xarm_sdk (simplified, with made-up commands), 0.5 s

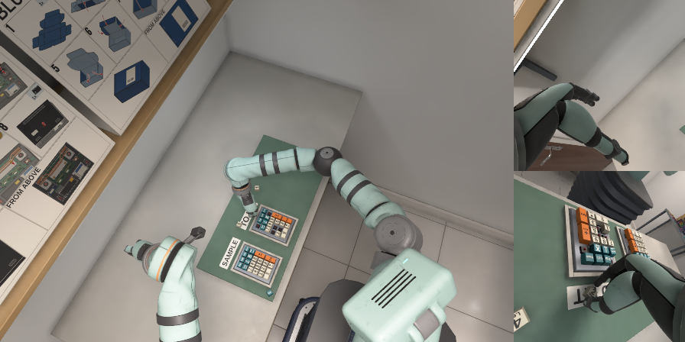R 505 -266 877, 10 -11 -99, -69 71 -15, 12, tips 13 23 105, 13 57 105, 6 37 62. L 568 71 1302, 0 0 -100, -100 0 0, 81, tips 13 10 103, 18 -89 104, 3 -90 105. Base. Camera 262 160 2113, 20 -41 -89, -92 -40 -3
right.set_servo_cartesian([505.4, -266.4, 877.3, -171.4, -0.3, -136.0])
right.set_gripper_position(124)
right.move_thumb(13.0, 22.7, 104.7)
right.move_index(12.7, 57.1, 105.1)
right.move_middle(5.6, 37.0, 61.8)
left.set_servo_cartesian([567.5, 70.6, 1301.7, -179.9, 0.2, -90.0])
left.set_gripper_position(850)
left.move_thumb(12.7, 10.3, 103.3)
left.move_index(17.8, -89.0, 104.3)
left.move_middle(3.4, -89.5, 105.2)
base.move(0.0, 0.0, 0.0)

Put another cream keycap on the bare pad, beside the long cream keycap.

right.set_servo_cartesian([505.8, -267.0, 873.7, -171.3, -0.2, -136.0])
right.set_gripper_position(0)
right.move_thumb(12.1, 30.0, 104.7)
right.move_index(13.2, 49.1, 105.2)
right.move_middle(5.6, 37.0, 61.9)
left.set_servo_cartesian([567.6, 70.6, 1301.6, -179.8, 0.2, -90.0])
base.move(-0.1, 0.0, 0.0)
